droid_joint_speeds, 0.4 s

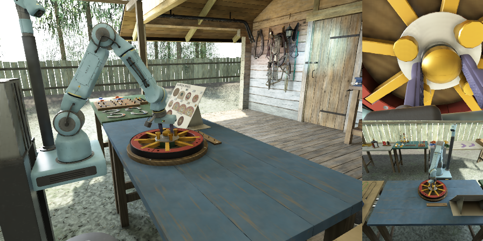R joints 10 23 -12 126 24 33 -101, 464 -110 86, 17 12 -98, 69 -72 3, 45. Torso joints 509. Base. Camera 99 -1087 413, 42 87 -25, 90 -44 -3

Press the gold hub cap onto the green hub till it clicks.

[0.01, 0.04, 0.02, 0.01, 0.05, -0.07, 0.00, 0.50, -0.001, 0.000, 0.000, 0.000]
